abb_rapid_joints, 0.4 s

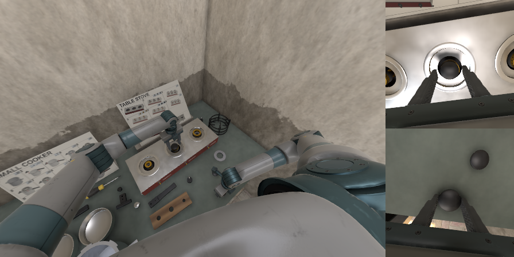R joints 31 53 -99 127 25 -73 71, 236 -254 18, 0 0 -100, 31 -95 0, 56. L joints 58 4 -83 75 58 -85 88, 578 -71 117, 0 0 -100, 31 -95 0, 62. Torso joints 934. Base. Camera 126 -29 853, 58 -22 -79, -35 -94 0
T_ROB_R: MoveAbsJ [31.1,53.4,-99.5,127.4,24.5,-73.0,70.6], vmax, fine, tool0;
T_ROB_R: g_MoveTo 56.4;
T_ROB_L: MoveAbsJ [57.6,3.9,-83.2,74.7,57.5,-85.2,88.1], vmax, fine, tool0;
T_ROB_L: g_MoveTo 62.4;
Set_torso [934.1];
Set_base [0.0,0.0,0.0];

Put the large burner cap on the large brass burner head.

T_ROB_R: MoveAbsJ [33.7,55.3,-98.4,133.7,27.3,-77.4,71.0], vmax, fine, tool0;
T_ROB_R: g_MoveTo 46.5;
T_ROB_L: MoveAbsJ [57.9,12.6,-83.1,95.8,58.7,-92.1,98.5], vmax, fine, tool0;
